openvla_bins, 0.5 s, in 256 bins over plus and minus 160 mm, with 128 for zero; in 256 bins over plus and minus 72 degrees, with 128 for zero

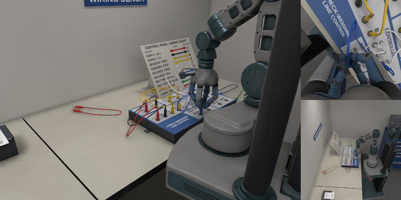R 214 17 956, 0 91 41, 51 -35 79, 9, tips 0 -14 157, 15 0 157, 0 15 157, -14 0 157. Base. Camera 1317, 0 -91 -41

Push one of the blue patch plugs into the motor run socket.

128 129 128 128 128 128 0 128 131 126 122 128 125 128 122 125 134 128 125 128 128 128
